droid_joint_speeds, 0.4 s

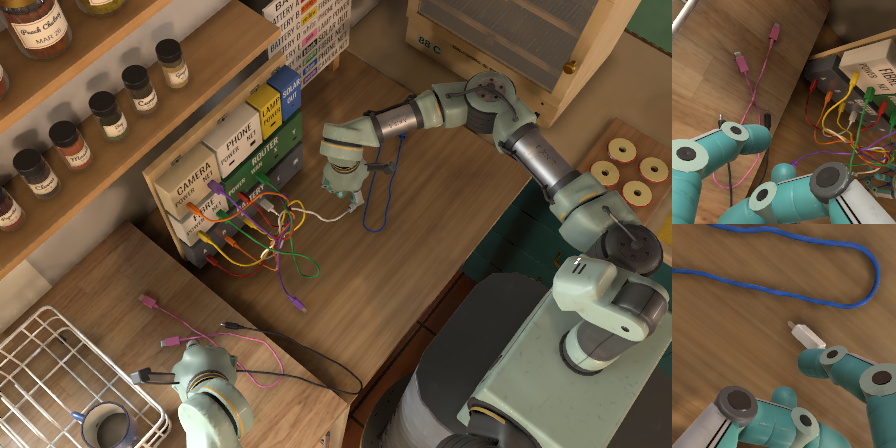R joints 91 24 -100 83 -127 105 107, 563 -157 69, 1 -15 -99, -14 98 -15, 28, tips 0 29 102, 17 9 147, -16 9 147. L joints 115 78 -92 121 -112 82 -1, 485 337 298, 58 -26 -77, 70 -32 64, 28, tips 0 -29 102, 16 -9 146, -16 -10 147. Torso joints 389. Base. Camera 148 435 1333, 27 -36 -89, -77 -64 2

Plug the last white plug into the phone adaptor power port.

[0.00, 0.00, 0.00, 0.00, 0.00, 0.00, 0.00, 0.85, 0.000, 0.000, 0.000, -0.012, -0.007, 0.000, 0.010, -0.008, 0.000, 0.00, 0.00, 0.00, 0.00, 0.00, 0.00, 0.00, 0.80, 0.000, 0.000, 0.000, 0.000, 0.000, 0.000, 0.000, 0.000, 0.000, 0.000, 0.000, 0.000, 0.000]
